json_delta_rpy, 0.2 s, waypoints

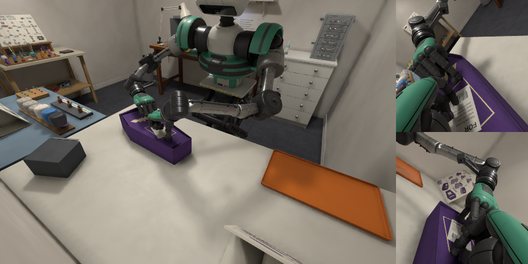R 505 -55 856, 18 52 -83, 28 79 55, 0, tips 12 50 120, 23 44 123, 6 44 65, -10 42 58, -22 41 53. L 543 31 851, 6 -16 -99, 33 94 -13, 29, tips 16 -16 107, 16 -77 107, 6 -44 75, -10 -40 66, -22 -39 60. Base. Camera 917 463 1272, -66 -47 -59, -59 80 3

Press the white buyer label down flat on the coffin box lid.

{"right": {"position": {"x": 1.8, "y": 0.5, "z": -4.3}, "rotation": {"roll": -0.2, "pitch": 0.1, "yaw": -0.1}, "thumb": {"thumb_x": 1.7, "thumb_y": -0.6, "thumb_z": 0.6}, "index": {"index_x": -3.0, "index_y": -3.0, "index_z": -1.0}, "middle": {"middle_x": 0.0, "middle_y": -0.2, "middle_z": 1.6}, "ring": {"ring_x": -0.1, "ring_y": -0.1, "ring_z": 1.4}, "little": {"little_x": 1.0, "little_y": -1.0, "little_z": 2.0}}, "left": {"position": {"x": -2.3, "y": -5.1, "z": -1.2}, "rotation": {"roll": -4.0, "pitch": 1.5, "yaw": -0.6}, "grip": 0.29, "thumb": {"thumb_x": 1.1, "thumb_y": -0.2, "thumb_z": -0.8}, "index": {"index_x": -0.1, "index_y": -0.1, "index_z": 0.0}, "middle": {"middle_x": 0.2, "middle_y": -0.1, "middle_z": -0.6}, "ring": {"ring_x": -0.1, "ring_y": 0.1, "ring_z": 0.5}, "little": {"little_x": 0.4, "little_y": 0.0, "little_z": -0.4}}}
